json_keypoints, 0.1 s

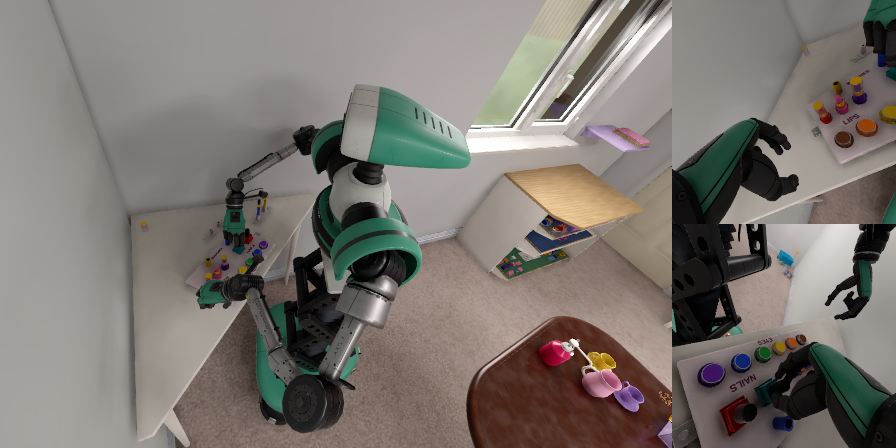R 324 -214 70, 0 0 -100, -5 100 0, 17, tips 15 30 124, 24 62 125, 6 61 125, -10 40 66, -21 39 59. L 375 73 122, 0 0 -100, -90 43 0, 38, tips 15 -21 125, 24 -73 126, 6 -73 126, -10 -40 66, -21 -39 60. Base. Camera 292 571 1019, -28 -66 -70, -96 16 23
{"right": {"points": [323.8, -214.3, 190.1, 325.0, -232.8, 70.1, 323.2, -196.0, 70.1], "thumb": [14.9, 30.0, 124.2], "index": [24.2, 62.3, 125.5], "middle": [6.3, 61.3, 125.1], "ring": [-9.6, 40.1, 65.6], "little": [-21.5, 38.5, 59.4]}, "left": {"points": [375.0, 73.9, 242.2, 349.2, 85.9, 122.0, 401.4, 61.1, 122.3], "thumb": [14.8, -20.5, 124.6], "index": [23.8, -73.2, 126.0], "middle": [6.2, -73.4, 125.7], "ring": [-10.2, -39.7, 66.2], "little": [-21.2, -38.9, 59.7]}, "base": [0.0, 0.0, 0.000]}

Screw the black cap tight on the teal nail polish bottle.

{"right": {"points": [324.8, -214.3, 190.8, 324.0, -231.5, 70.8, 324.1, -197.4, 70.8], "thumb": [14.9, 29.0, 124.2], "index": [24.2, 57.3, 125.5], "middle": [6.3, 62.3, 125.1], "ring": [-9.7, 40.2, 65.8], "little": [-21.0, 38.2, 59.5]}, "left": {"points": [374.8, 74.1, 242.2, 349.0, 86.0, 122.1, 401.3, 61.2, 122.4], "thumb": [14.7, -20.1, 124.6], "index": [23.8, -73.3, 126.0], "middle": [6.1, -73.4, 125.7], "ring": [-10.3, -39.8, 66.2], "little": [-21.3, -39.2, 59.3]}, "base": [0.0, -0.1, 0.000]}
